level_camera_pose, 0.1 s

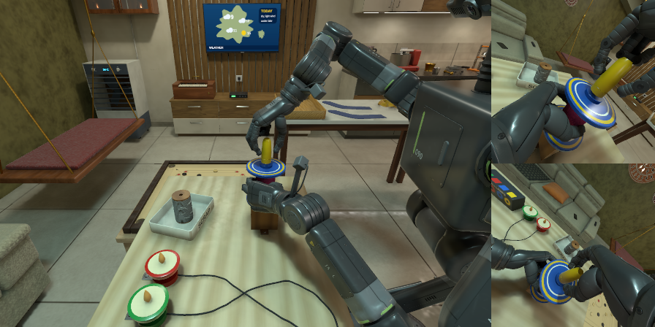R 57 286 614, 0 100 1, -99 0 -12, 33, tips 15 23 125, 23 70 125, 6 71 126, -10 41 64, -22 39 58. L 53 395 610, 16 37 91, 99 0 -17, 49, tips 16 -14 124, 24 -78 126, 6 -78 125, -11 -43 56, -22 -42 51. Base. Camera 537, 0 47 88, 100 0 0
R514572404500600501401500488033t500500500i500500500m500500500r500500500l500500500 L513599402516537591599500483049t500500500i500500500m500500500r500500500l500500500 B500500500

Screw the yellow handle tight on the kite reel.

R514572404500600500415500448016t500511500i501490500m500489500r500499501l501500502 L513599402516538591598500483034t500479496i499510498m500511497
